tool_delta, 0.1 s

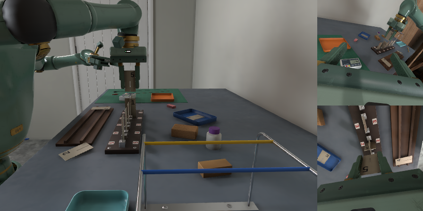R -93 111 668, 1 100 1, -100 1 -4, 36. L -241 65 1020, 72 11 -68, -66 -16 -73, 110. Camera 237, 0 26 97, 100 0 0

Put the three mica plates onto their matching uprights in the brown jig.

R549501496499500500465 L500500499
